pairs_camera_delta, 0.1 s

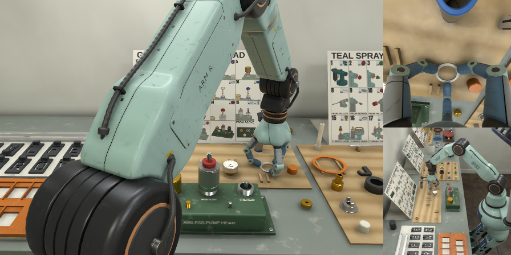R 212 111 885, 1 89 45, 93 16 -33, 41, tips 0 -28 133, 24 15 133, -25 14 133. Base. Camera 501, 0 -89 -45

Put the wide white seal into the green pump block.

position x=-4 y=-11 z=-13 rotation rx=+0.0 ry=+1.1 rz=+0.6 grip=-15 thumb thumb_x=+0 thumb_y=+7 thumb_z=-3 index index_x=-8 index_y=-6 index_z=-4 middle middle_x=+9 middle_y=-5 middle_z=-5
